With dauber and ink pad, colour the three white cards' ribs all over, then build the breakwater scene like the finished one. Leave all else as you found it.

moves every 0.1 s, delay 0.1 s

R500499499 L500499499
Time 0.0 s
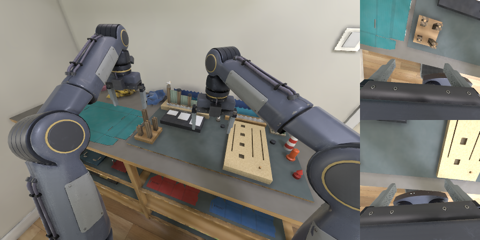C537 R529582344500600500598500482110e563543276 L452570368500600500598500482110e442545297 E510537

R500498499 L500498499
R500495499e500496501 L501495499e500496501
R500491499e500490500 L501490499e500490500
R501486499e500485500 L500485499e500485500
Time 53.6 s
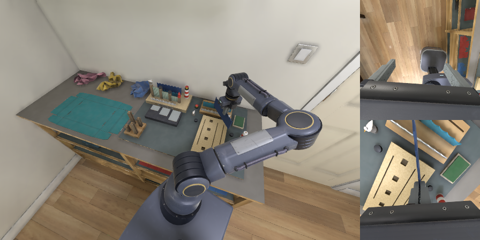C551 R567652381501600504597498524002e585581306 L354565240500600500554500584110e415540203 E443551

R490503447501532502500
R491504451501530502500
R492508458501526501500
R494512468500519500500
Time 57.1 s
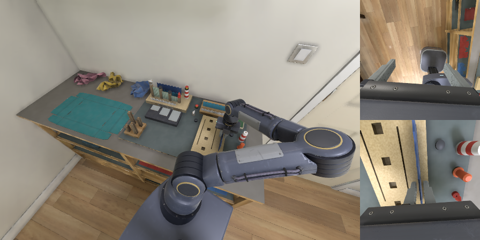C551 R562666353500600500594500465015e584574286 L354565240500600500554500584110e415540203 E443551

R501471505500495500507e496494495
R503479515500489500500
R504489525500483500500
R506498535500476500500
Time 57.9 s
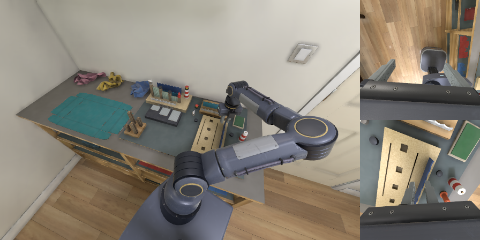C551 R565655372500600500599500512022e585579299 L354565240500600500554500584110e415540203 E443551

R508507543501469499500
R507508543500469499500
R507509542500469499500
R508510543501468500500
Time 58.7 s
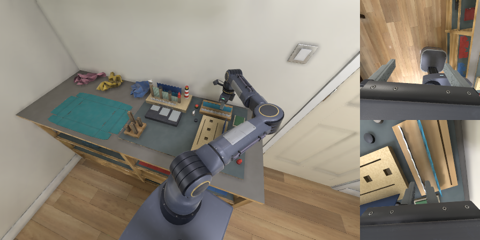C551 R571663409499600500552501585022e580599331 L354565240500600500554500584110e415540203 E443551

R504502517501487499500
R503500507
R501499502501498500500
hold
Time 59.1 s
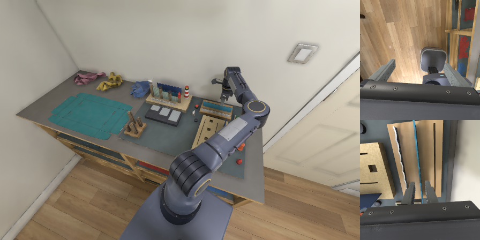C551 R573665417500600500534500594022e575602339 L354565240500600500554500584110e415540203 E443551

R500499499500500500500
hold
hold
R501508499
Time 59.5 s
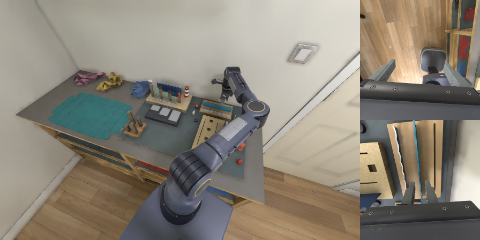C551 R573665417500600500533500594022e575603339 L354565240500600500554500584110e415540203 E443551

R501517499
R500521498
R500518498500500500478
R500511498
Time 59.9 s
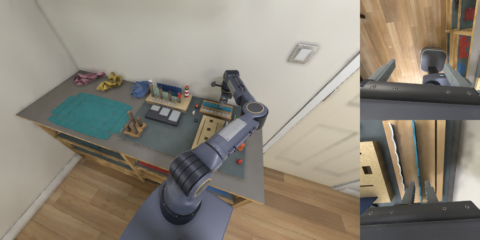C551 R573671417500600500533500594022e575606339 L354565240500600500554500584110e415540203 E443551

hold
hold
hold
hold
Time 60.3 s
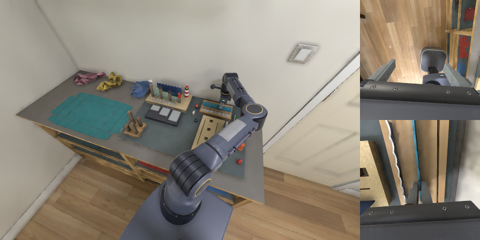C551 R573674417500600500533500594002e575607339 L354565240500600500554500584110e415540203 E443551

R501497499
R500489499
R500479498501501500500
R497468490501506500500
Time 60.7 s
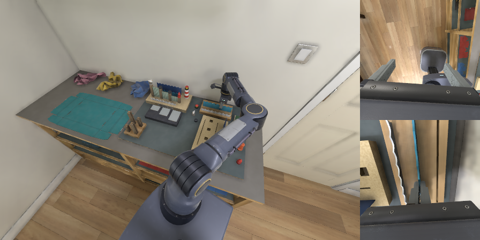C551 R573672417500600500533500594002e575605339 L354565240500600500554500584110e415540203 E443551

R494463481500513500500e509478482
R491462470501522501500
R488467462501528501500
R486471457501532501500
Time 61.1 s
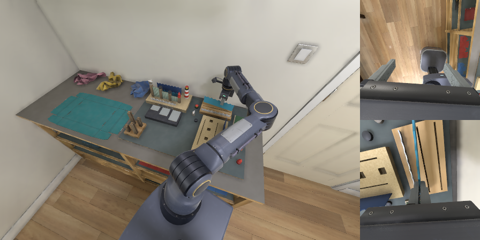C551 R570659410500600501549499587002e579597332 L354565240500600500554500584110e415540203 E443551

R485476457500532501500
R486482456500532501500
R486488456501532501500e505476462
R486494456501533502500
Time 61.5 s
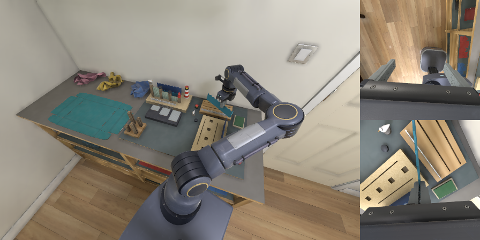C551 R564649393501600503583498556002e583584316 L354565240500600500554500584110e415540203 E443551

R486500457501532502500
R486507457501532501500
R485514457501532501500e497485469
R486520460501530501500e498490474
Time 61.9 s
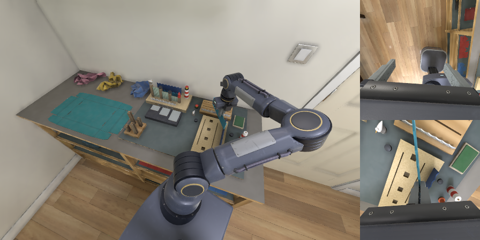C551 R558649375501600504599498512002e583574300 L354565240500600500554500584110e415540203 E443551

R488525463501528501500
R491526470500523501500
R493524479500515501500
R496523488500509501500
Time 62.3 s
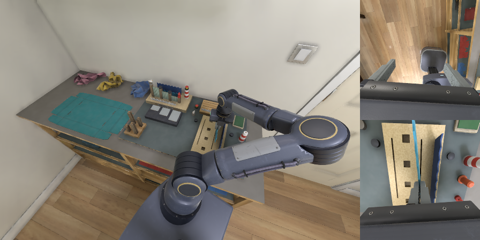C551 R553659361502600505596499473002e582570292 L354566240500600500554500584110e415540203 E443551

R499519494
R500511498500501500500
hold
hold
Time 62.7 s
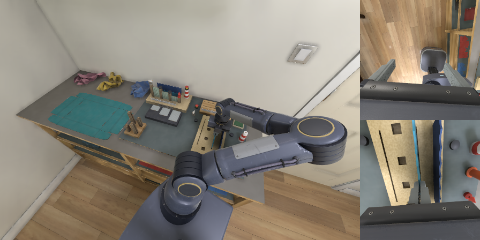C551 R552667357502600505594500465002e582572293 L354565240500600500554500584110e415540203 E443551

hold
R500500500
R500503500
R501504499
R502504499501500500500
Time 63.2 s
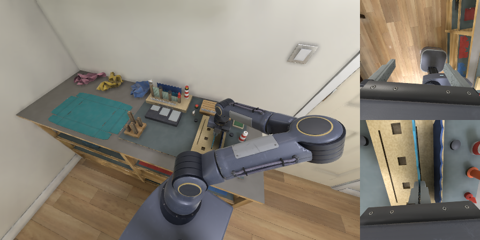C551 R552668357502600505594500465002e583572293 L354566240500600500554500584110e415540203 E443551

R502503498e503505498
R500503496
R499503496499500500500
R499504498497500501500
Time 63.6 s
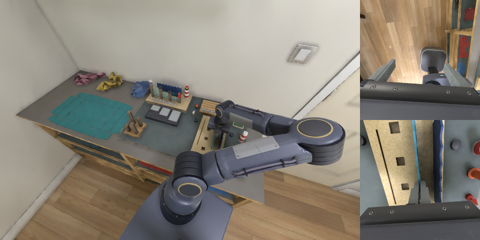C551 R553670357502600505594500465002e583573293 L354566240500600500554500584110e415540203 E443551

R500504500496500501500
R500505500497500501500
R500505500498500501500
R500504500
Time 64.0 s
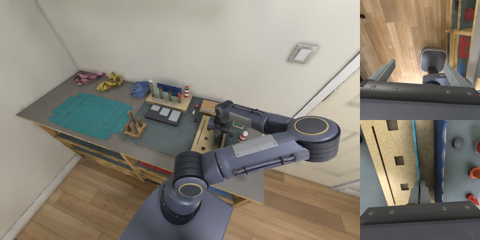C551 R552672357501600501594500465002e584575296 L354566240500600500554500584110e415540203 E443551

R500503500
hold
hold
hold
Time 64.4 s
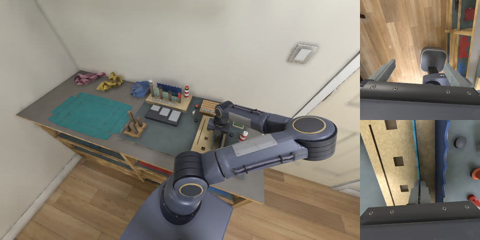C551 R552673357500600500594500465002e584576297 L354566240500600500554500584110e415540203 E443551

R500499499500500500513
hold
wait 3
R501500500
R501495500
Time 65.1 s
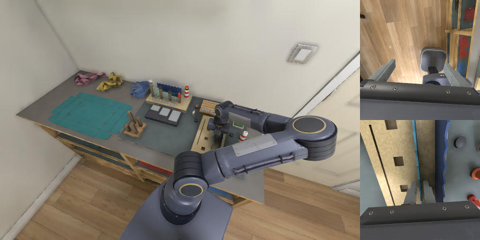C551 R552673357500600500594500465015e584576297 L354566240500600500554500584110e415540203 E443551

R500485499
R500476500500499500500
R501471502501497500500
R503475508500492500507e498496495
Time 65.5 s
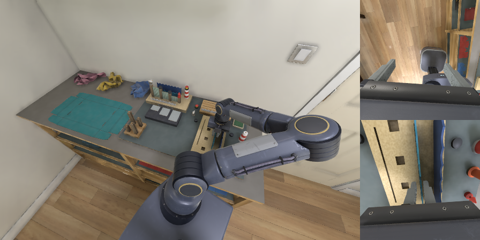C551 R552668357500600500594500465015e583573295 L354566240500600500554500584110e415540203 E443551

R505483515500486500500
R508492524500479500500
R510498529500473500500
R512502532500469500500
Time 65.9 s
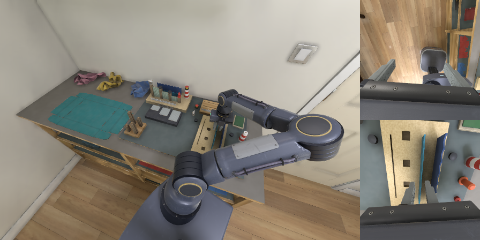C551 R555660363500600500599500484022e583573296 L354565240500600500554500584110e415540203 E443551

R512503533500469500500e507524525
R512504533500469500500e505525526
R511504533500469500500e502522526
R511505533501468499500e500521526
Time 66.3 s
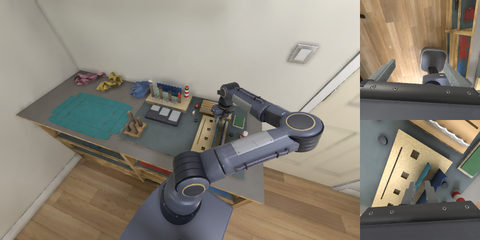C551 R560662379500600500594501534022e586585309 L354565240500600500554500584110e415540203 E443551

R511505533501469499500
R512508533501469500500
R511511533500469500500
R511513531500470499500
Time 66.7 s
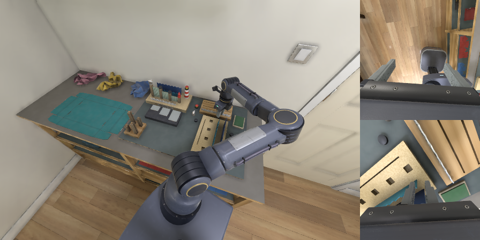C551 R565665393499600500570501572022e584594320 L354565240500600500554500584110e415540203 E443551

R510515529501472499500
R509513523501477500500
R506509516501484500500
R503504509501491500500
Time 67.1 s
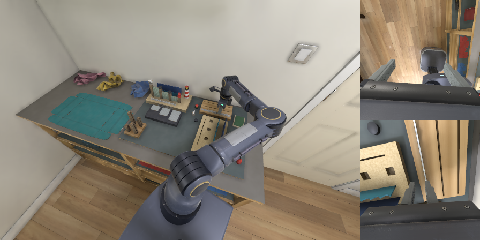C551 R568670404500600500541501591022e582600328 L354565240500600500554500584110e415540203 E443551

R501502503
R500500500500499500500
hold
hold
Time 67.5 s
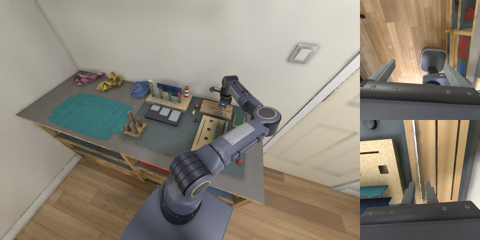C551 R569672407499600500533500594022e581602330 L354565240500600500554500584110e415540203 E443551

R501505498
R501511498
R500515499
R500513499501500499478
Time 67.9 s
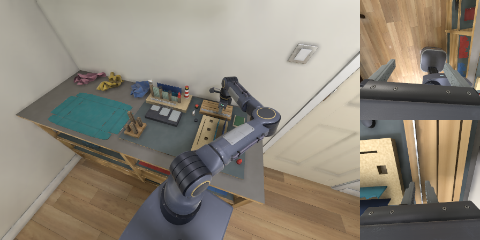C551 R569674406500600500534500594022e581603330 L354565240500600500554500584110e415540203 E443551

R500508498
R500502498500500500500
hold
hold
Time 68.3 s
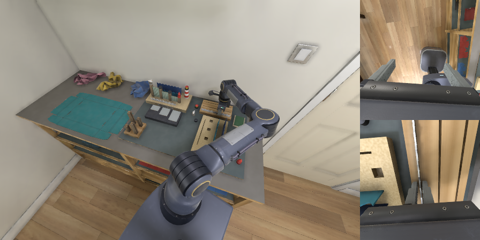C551 R569678406500600500533500594003e581605330 L354565240500600500554500584110e415540203 E443551

hold
R500497499
R500489499
R499479498
R495467493501506500500e502484493
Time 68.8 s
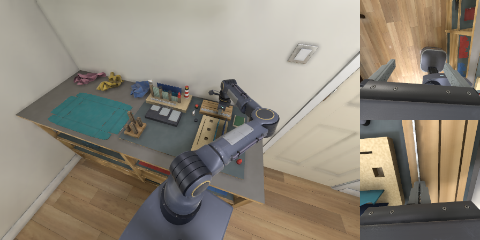C551 R569677406500600500533500594002e581604330 L354565240500600500554500584110e415540203 E443551

R491459487501513500500
R484457480501520501500
R479462475500526501500
R476472472500529501500
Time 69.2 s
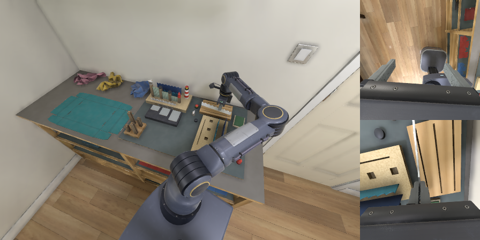C551 R565662402500600501549499587002e582595325 L354565240500600500554500584110e415540203 E443551

R475483471501531501500
R475495470501531501500
R476503471501531501500e501486483
R476508471501531501500
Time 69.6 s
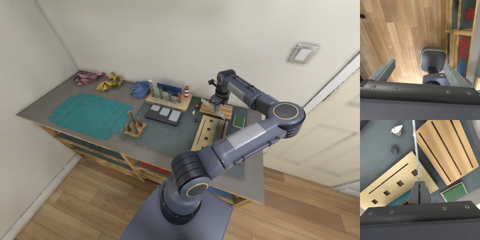C551 R555654390500600503582498558002e582583316 L354565240500600500554500584110e415540203 E443551

R475511471501532501500
R475511470501532501500
R476511471501531502500
R476512471501531501500e495487494
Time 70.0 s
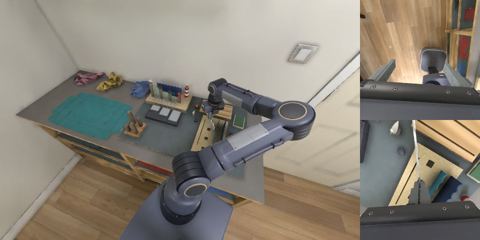C551 R545658379501600504599498516002e581577311 L354565240500600500554500584110e415540203 E443551

R478513473501529501500
R481516477501525501500
R486517482501519501500
R491518489500511501500
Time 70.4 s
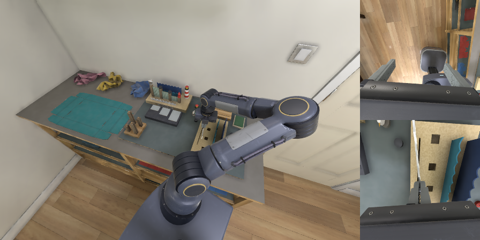C551 R535664368502600505597499475002e579571310 L355565240500600500554500584110e415540203 E443551

R496517494500505500500
R499510498500502500500
R500503499
hold
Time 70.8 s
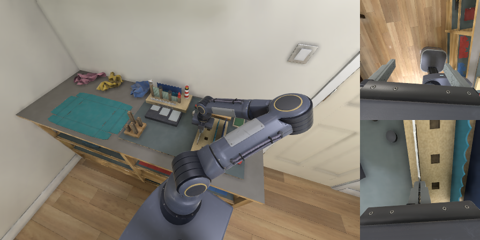C551 R533671365502600505594500465002e578572313 L354565240500600500554500584110e415540203 E443551

hold
hold
R501501499
R501503499
R501504498
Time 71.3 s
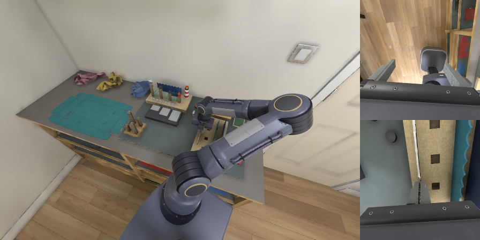C551 R533672365502600505594500465002e578572313 L354565240500600500554500584110e415540203 E443551

R502504498
R501503497
R499502496500499500500
R499503496498499501500
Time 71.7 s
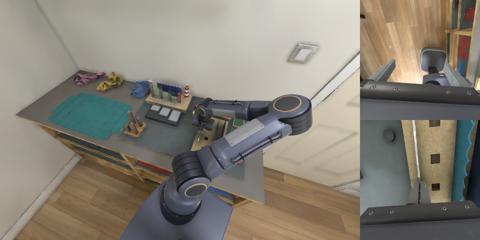C551 R533673364502600505594500465002e579573313 L354565240500600500554500584110e415540203 E443551

R500504498496500501500
R500505499496500501500
R500505499498500501500
R500505500
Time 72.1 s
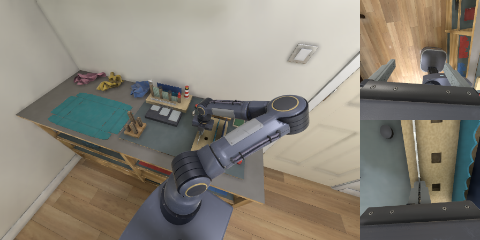C551 R533675364501600501594500465002e579575315 L354565240500600500554500584110e415540203 E443551

R500504500
R501502500
hold
hold
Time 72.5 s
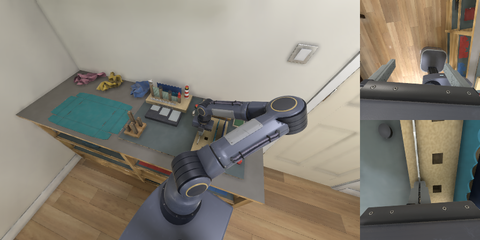C551 R533677364500600500594500465002e579577316 L354565240500600500554500584110e415540203 E443551

R501500499500500500513
hold
hold
hold
hold
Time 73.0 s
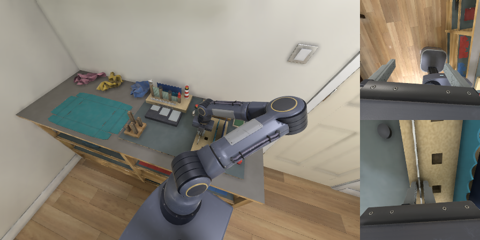C551 R533677364500600500594500465015e580577316 L354565240500600500554500584110e415540203 E443551

hold
R500495500
R500488500
R500479499e498489490
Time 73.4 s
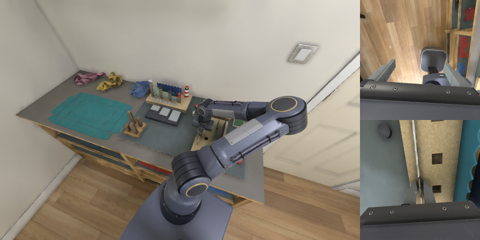C551 R533676364500600500594500465015e579577316 L354565240500600500554500584110e415540203 E443551

R500470499e497485486
R500468498e496484485
R500475499
R500486499
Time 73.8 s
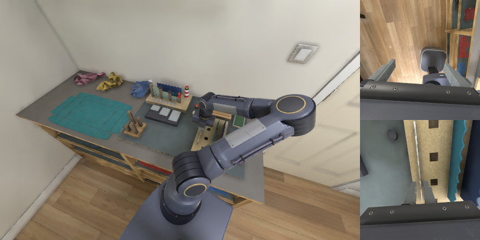C551 R533666364500600500594500465015e578571311 L354565240500600500554500584110e415540203 E443551

R501494499
R501498499
hold
hold
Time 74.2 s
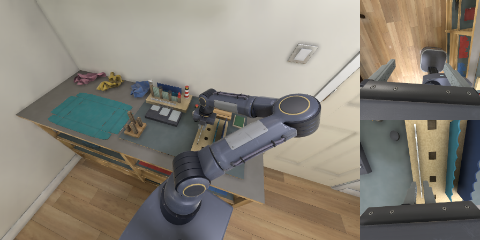C551 R533662364500600500594500465015e577569309 L354565240500600500554500584110e415540203 E443551

hold
R501498500501500500500
R503495500
R506491499501501500500
R508487499502502500500e496489488
R509484499503503500500e493485485
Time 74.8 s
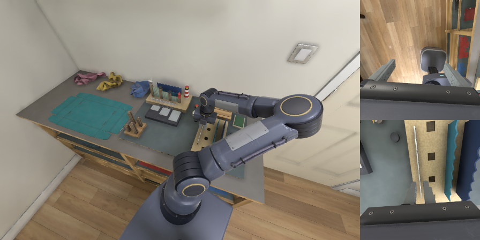C551 R534659364500600501593501464015e577567306 L354565240500600500554500584110e415540203 E443551

R510481500503502499500e492484483
R511479499503502499500e491484481
R511476498503502499500e489481479
R511474498504503499500e485479478
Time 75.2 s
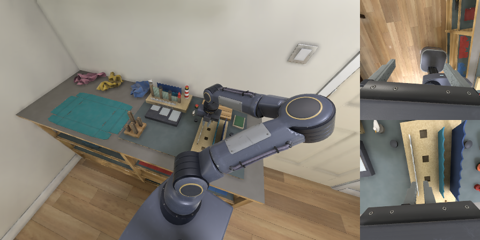C551 R538653364501600505592501462015e574561300 L355565240500600500554500584110e415540203 E443551

R510473498504502499500e482478478
R509473497503501499500e478477479
R506474496502501498500e476477482
R504475497502501498500e473477484
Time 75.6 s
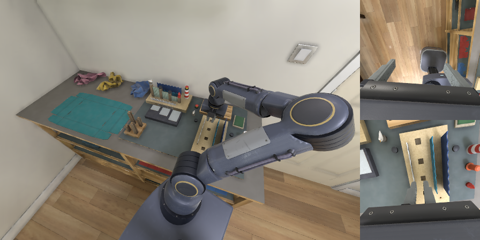C551 R542642364503599510591502459015e567552291 L354565240500600500554500584110e415540203 E443551

R502477497502500498500e470477487
R500480497501499498500e469479490
R497484497500499498500e469481494
R495487498499499498500e468482498
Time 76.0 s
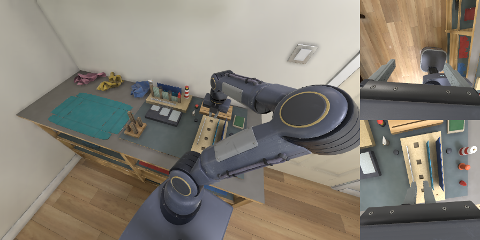C551 R543632363506599513591500459015e555543285 L354566240500600500554500584110e415540203 E443551

R494490499499498498500e468484502
R493494500498498499500e469486505
R492498500497498500500e472489509
R492501501497498501500e475491511
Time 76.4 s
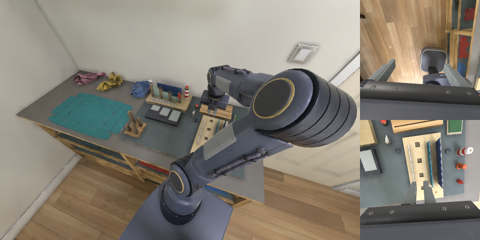C551 R540628362508599511592497461015e542536285 L355566240500600500554500584110e415540203 E443551

R492503501497498501500e478493512
R492505501497499502500e481494514
R493506501497499502500e484496514
R494508501497499503500e486498514
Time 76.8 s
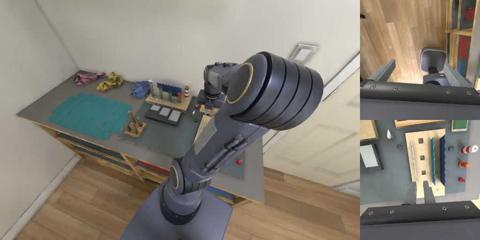C551 R537629363507600507593496464015e532533290 L355566240500600500554500584110e415540203 E443551

R494508500497499503500e489499513
R495507500497499503500e492499512
R496506501e494500511
R497505501499500502500e495500508
